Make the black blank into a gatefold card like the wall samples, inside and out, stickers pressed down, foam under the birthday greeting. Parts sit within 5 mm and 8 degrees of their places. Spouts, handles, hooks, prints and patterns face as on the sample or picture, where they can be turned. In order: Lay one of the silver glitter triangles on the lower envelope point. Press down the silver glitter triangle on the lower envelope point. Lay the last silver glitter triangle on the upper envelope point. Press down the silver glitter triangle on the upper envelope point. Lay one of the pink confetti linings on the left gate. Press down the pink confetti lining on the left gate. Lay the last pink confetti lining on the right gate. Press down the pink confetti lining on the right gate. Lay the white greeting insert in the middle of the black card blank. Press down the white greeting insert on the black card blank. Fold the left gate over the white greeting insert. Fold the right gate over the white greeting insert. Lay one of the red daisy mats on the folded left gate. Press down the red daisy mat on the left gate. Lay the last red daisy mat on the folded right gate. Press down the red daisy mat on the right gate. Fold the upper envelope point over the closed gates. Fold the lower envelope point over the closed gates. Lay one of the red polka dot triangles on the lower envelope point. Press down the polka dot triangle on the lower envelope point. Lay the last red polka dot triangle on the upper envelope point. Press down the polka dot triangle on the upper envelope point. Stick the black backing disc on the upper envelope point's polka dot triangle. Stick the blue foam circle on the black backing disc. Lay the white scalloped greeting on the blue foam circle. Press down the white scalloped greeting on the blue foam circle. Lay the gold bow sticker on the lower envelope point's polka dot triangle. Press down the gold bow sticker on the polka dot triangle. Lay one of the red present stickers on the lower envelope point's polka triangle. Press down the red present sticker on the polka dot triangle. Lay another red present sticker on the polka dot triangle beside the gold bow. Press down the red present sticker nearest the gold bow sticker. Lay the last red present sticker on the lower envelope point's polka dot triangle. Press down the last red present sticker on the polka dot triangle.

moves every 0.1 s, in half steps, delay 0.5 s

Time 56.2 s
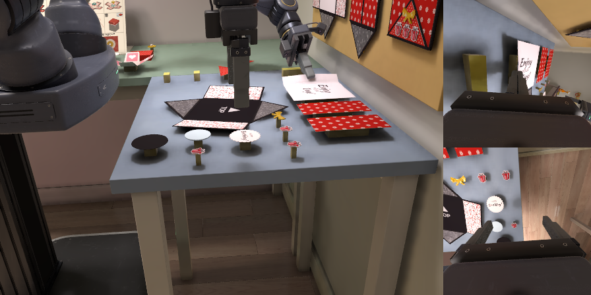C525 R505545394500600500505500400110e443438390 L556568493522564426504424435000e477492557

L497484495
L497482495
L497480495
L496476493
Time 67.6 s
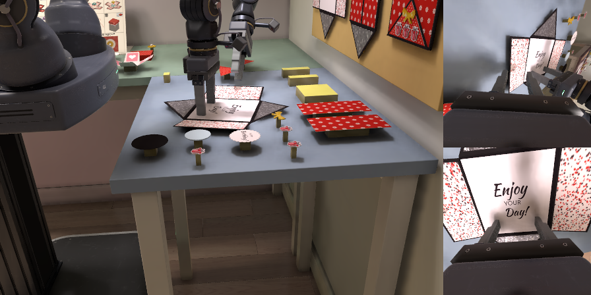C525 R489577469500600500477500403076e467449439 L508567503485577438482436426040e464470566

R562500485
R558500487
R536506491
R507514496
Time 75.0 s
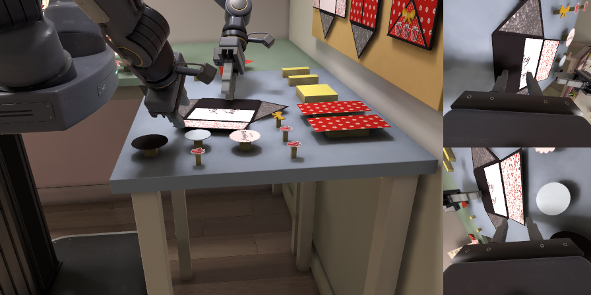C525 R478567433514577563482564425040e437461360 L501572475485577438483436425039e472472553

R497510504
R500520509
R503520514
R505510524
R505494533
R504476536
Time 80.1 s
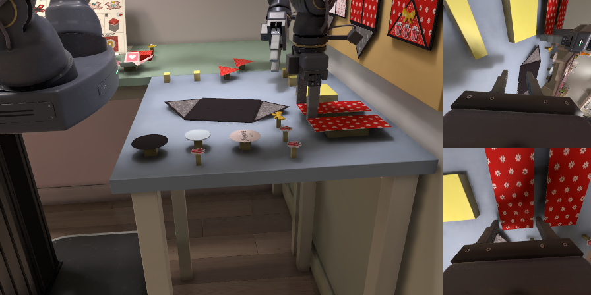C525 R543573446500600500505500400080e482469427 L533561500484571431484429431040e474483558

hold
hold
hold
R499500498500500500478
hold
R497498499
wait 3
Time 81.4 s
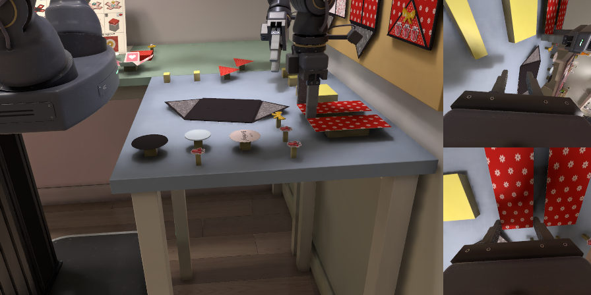C525 R543573446500600500505500400068e482469427 L533561500484571431484429431040e474483558

R495492498
R493494499
R493496499
hold
R490496498
hold
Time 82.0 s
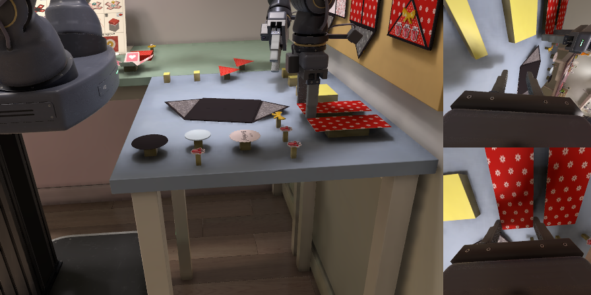C525 R543572446500600500505500400067e481468427 L533561500484571431484429431040e474483558

hold
hold
R497496499
R498494501
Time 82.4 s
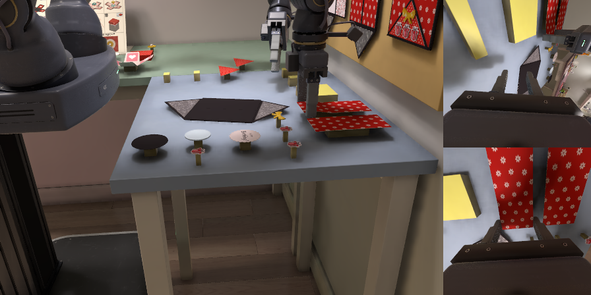C525 R543571446501600500505500400067e481467427 L533561500484571431484429431040e474483558

R497492499
R497492499
R497490499
R497486499
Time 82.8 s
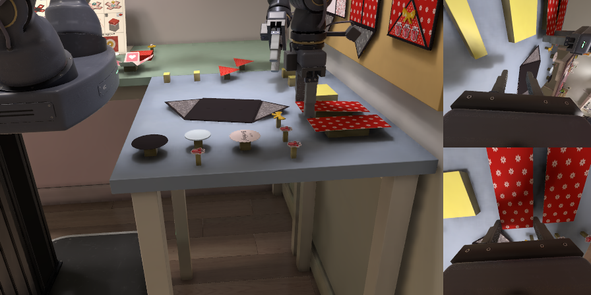C525 R542571446500600500505500400067e481467427 L533560500484571431484429431040e474482558

R500472500
R500448500
R488430508500502500500
R468422521500504500500
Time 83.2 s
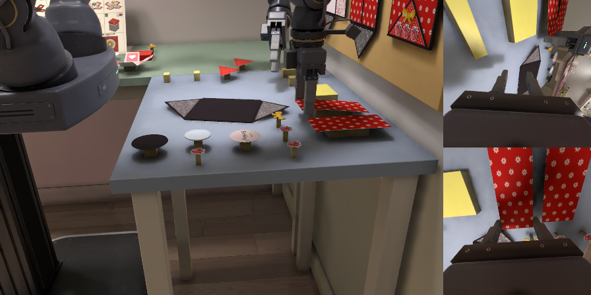C525 R542570446500600500505500400067e480466427 L533561500484571431484429431040e474483558

R444438535500508500500
R422468546500512500500
R414492552498514501500
R411498554498514501500
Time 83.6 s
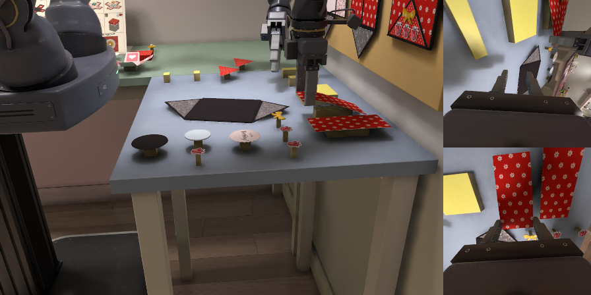C525 R542564446500600500505500400067e478463426 L533561500484571431484429431040e474483558

R408500553500514500500
R408498553500514500500e465470520
R409498554501514502500e466474521
R411500554501514502500
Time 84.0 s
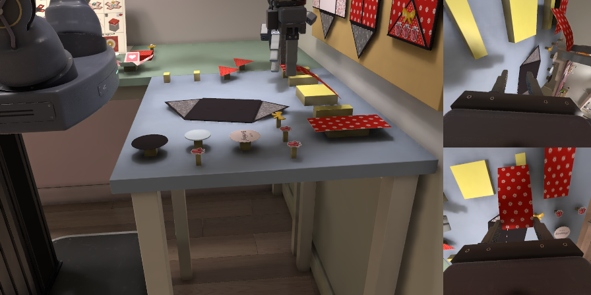C525 R531551453501600500499500400067e469450428 L533561500484571431484429431040e474483558

R421508544500512500500
R439520535500510500500
R460524522
R482520509
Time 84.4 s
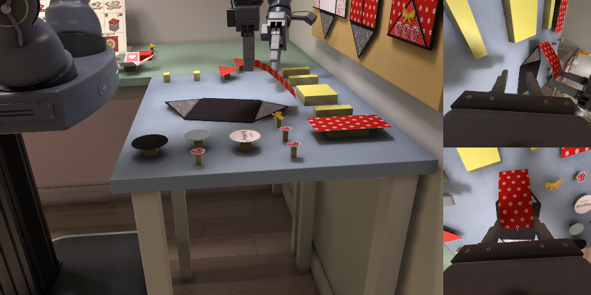C525 R512551466501600500488500401067e460442434 L533561500484570431484429431040e474483558

R496510500 L499498498
R499502498
hold
hold
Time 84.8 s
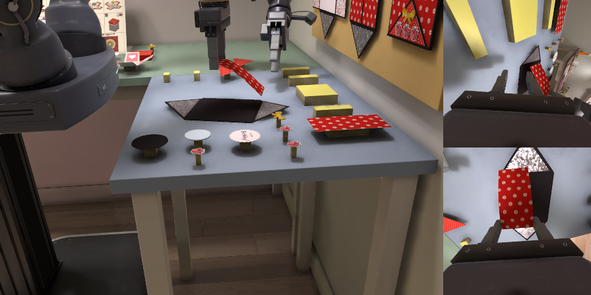C525 R495553476500600500479500402067e453438441 L533561500484571431484429431040e474483558

R499504498500502500500
R499512498
R496526500
R489540501
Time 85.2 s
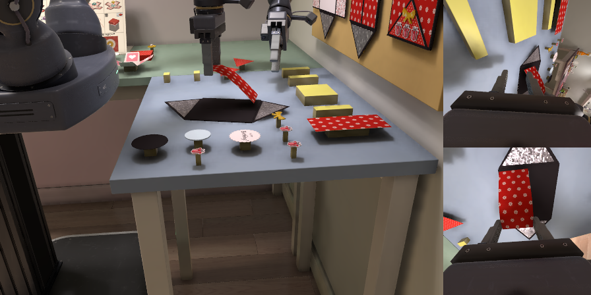C525 R493556478500600500478500402067e454439443 L533561500484571431484429431040e474483558

R483544502
R479544502
R481540503
R486536503
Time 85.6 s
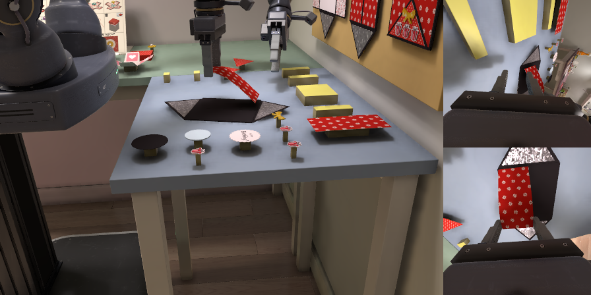C525 R493558478500600500477500403067e455440443 L533561500484571431484429431040e474483558

R487530502
R491526500
R495518498
R497510499502500499510
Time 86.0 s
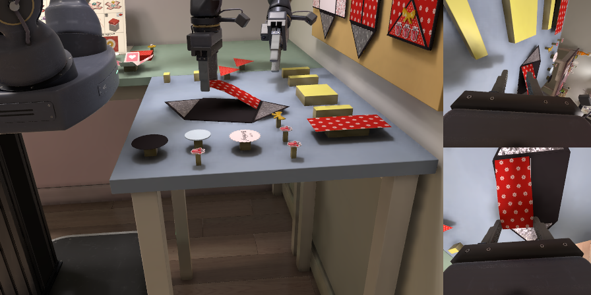C525 R490567478500600500477500403067e458444448 L533561500484571431484429431040e474483558

R497504499502500499509
hold
hold
hold
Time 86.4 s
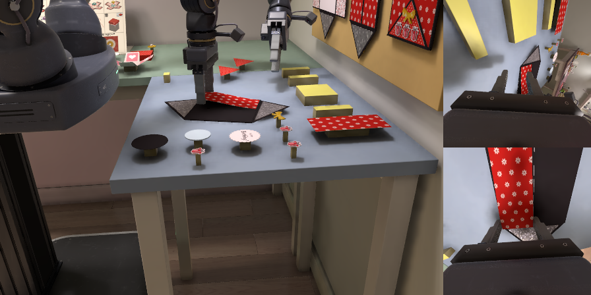C525 R488575479500600500477500403067e460447452 L533561500484571431484429431040e474483558

hold
hold
hold
R499494498
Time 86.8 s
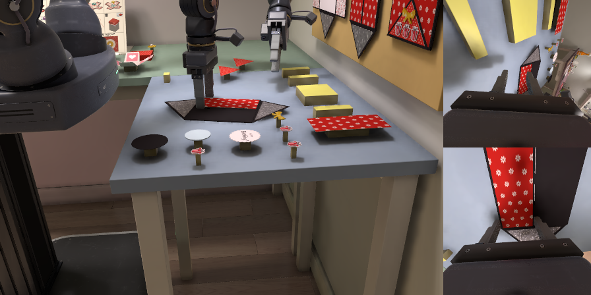C525 R487576479500600500477500403077e461448453 L533561500484571431484429431040e474483558

R501490497
R512492496
R523498493
R517500494
R505500497
hold
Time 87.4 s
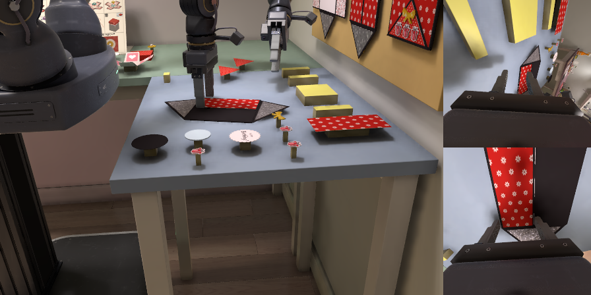C525 R488575479500600500477500403076e461448452 L533561500484570431484429431040e474483558

R499498498500500500460
R499498498500500500460
R499498498500500500460
hold
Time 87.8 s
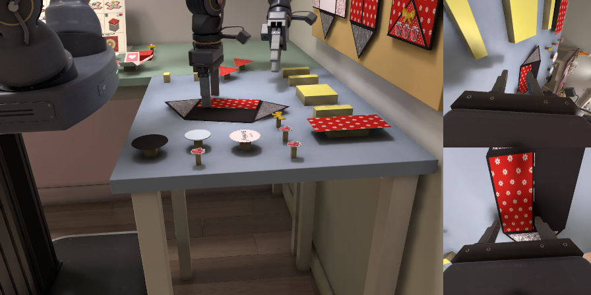C525 R491575478500600500477500403076e462448451 L533561500484571431484429431040e474483558

R497500499500500500460
R497500499500500500464
hold
hold
hold
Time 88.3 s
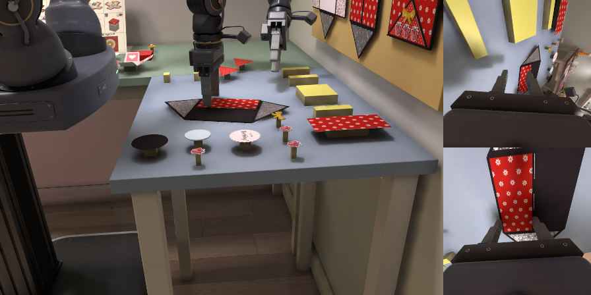C525 R491575478500600500477500403059e462449451 L533561500484571431484429431040e474483558

hold
hold
R499506498
R499514498
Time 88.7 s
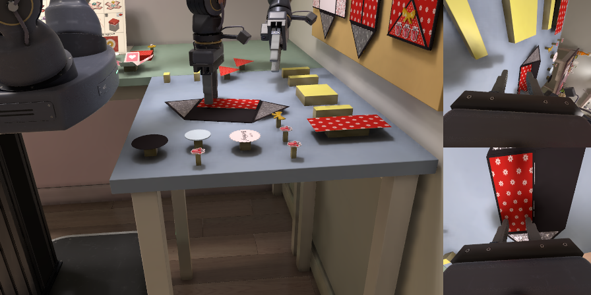C525 R491575478500600500477500403034e462449451 L533561500484571431484429431040e474483558

R497512499
R497504499
R497496499
R501490497
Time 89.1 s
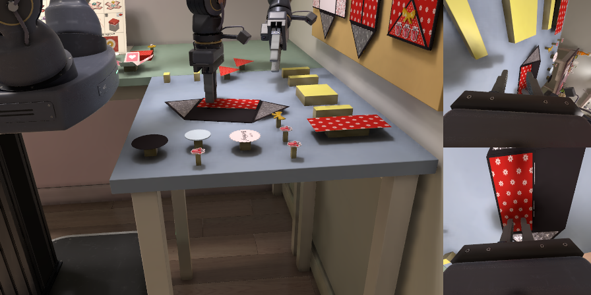C525 R491575478500600500477500403016e462449451 L533561500484571431484429431040e474483558

R520488495
R538494490
R546498488
R541500488
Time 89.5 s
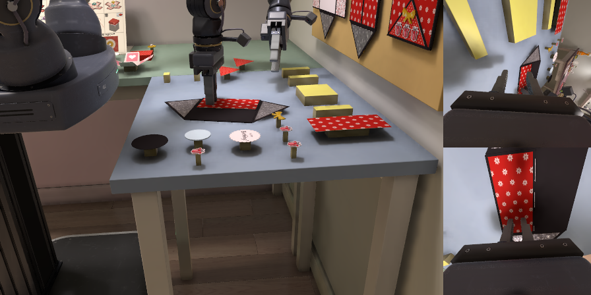C525 R491576478500600500477500403016e463450451 L533561500484571431484429431040e475483558

R525508492
R505514497
R498508501
hold
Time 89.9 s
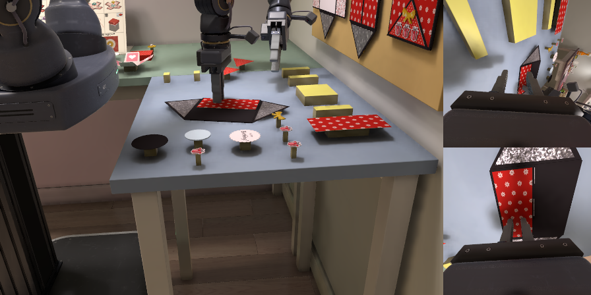C525 R497575477500600500477500403016e464450449 L533561500484571431484429431040e474483558

R497496499
R502488499
R518488496
R536494491
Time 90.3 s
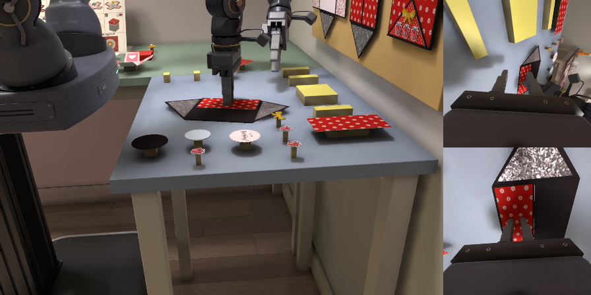C525 R502576476500600500477500403016e467453448 L533560500484571431484429431040e474483558

R543500488
R541500488
R526506494
R508514498
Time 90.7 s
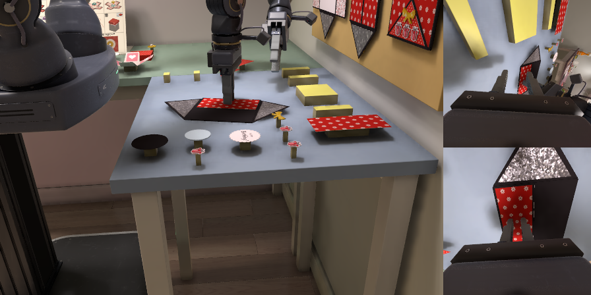C525 R503575476500600500477500403016e467452448 L533561500484570431484429431040e474483558

R497510499
hold
hold
R497500499
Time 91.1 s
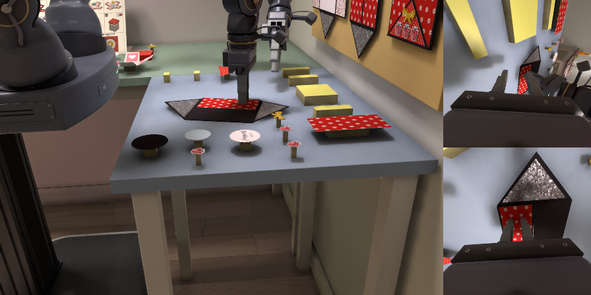C525 R512575473500600500477500403016e470455445 L533561500484571431484429431040e474483558

R499490498
R500464496
R504438489500498500540
R517434467500494500540
R536444442500492500540
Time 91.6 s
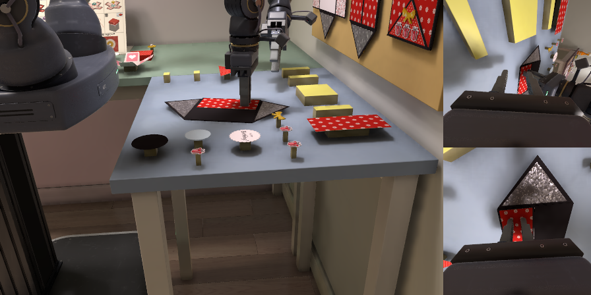C525 R512576473500600500477500403016e471457445 L533561500484571431484429431040e474483558

R550466421500488500540
R556488414500486500540
R557498413500486500538
R556500414499486498500
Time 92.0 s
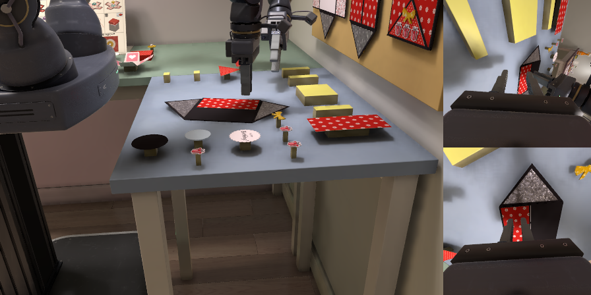C525 R513567472500600500479500402016e469452443 L533560500484570431484429431040e474483558

R556500411499486498500
R555500412500486500500
R555498412500486500500
R555502417499486498500
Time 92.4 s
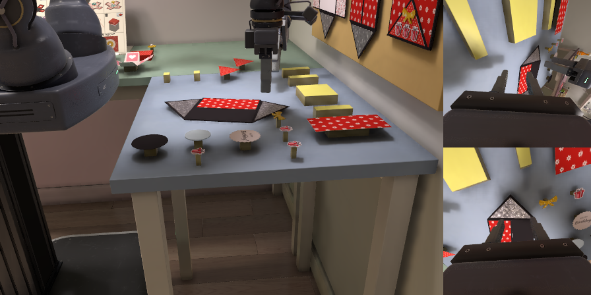C525 R524562454500600500488500401063e470451431 L533561500484571431484429431040e474483558

R539522443499490498500
R521542465500494500500
R508544485
R502536495
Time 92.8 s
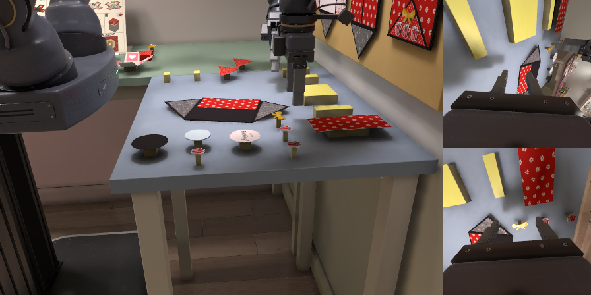C525 R537562435500600500499500400080e474456420 L533561500484571431484429431040e474483558

R498522501
R496514502
hold
hold
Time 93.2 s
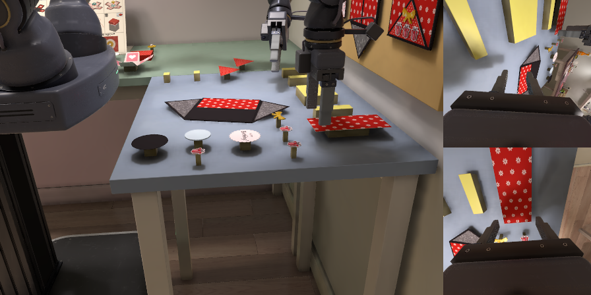C525 R544568423499600500505500400080e479465413 L533561500484571431484429431040e474483558

hold
R499498498500500500478
hold
hold
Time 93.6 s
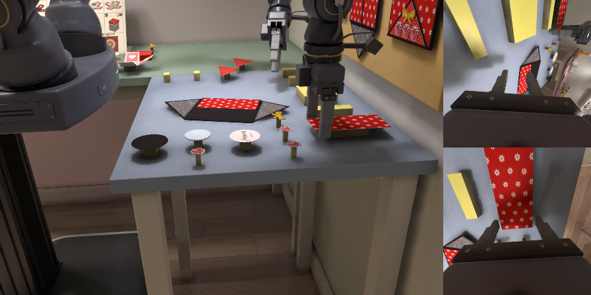C525 R545573423500600500505500400080e481468413 L533561500484571431484429431040e474483558

hold
hold
hold
R496496497
R496492496
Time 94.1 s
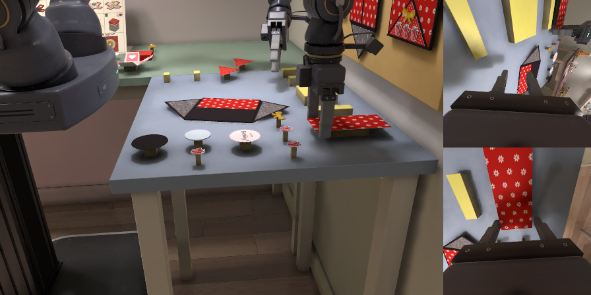C525 R545573424500600501505501400069e481469413 L533561500484571431484429431040e474483558

R494492496
R494494496
R491496496
R491496496498500501500
hold
